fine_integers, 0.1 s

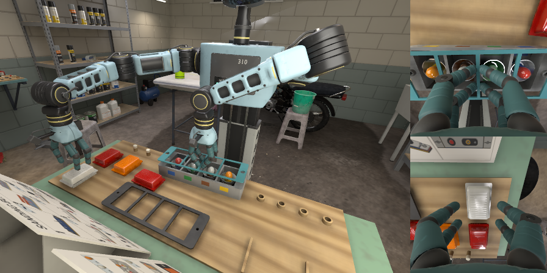R 585 -367 84, 0 0 -100, 1 -100 0, 63, tips 19 -40 131, 19 40 131, -19 40 131, -19 -40 131. L 383 5 81, 0 0 -100, 6 -100 0, 1, tips 19 7 131, 19 -10 131, -19 -9 132, -19 8 131. Base. Camera 878 236 464, -81 -37 -47, -43 90 4
58513,-36664,8399,-31404,-196,-2,6309,1857,-3968,13090,1857,3961,13120,-1857,3972,13095,-1857,-3994,13102,38278,525,8087,-31371,-945,31,77,1865,729,13124,1857,-967,13085,-1857,-867,13150,-1857,838,13128,0,0,0

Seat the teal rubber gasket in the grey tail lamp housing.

58521,-36653,8399,-31404,-196,-2,6346,1857,-3988,13091,1857,3994,13121,-1857,4007,13095,-1857,-4040,13099,38283,590,7861,-31367,-876,39,0,1864,-125,12747,1857,412,12402,-1857,565,12493,-1857,-584,12458,-5,-4,0
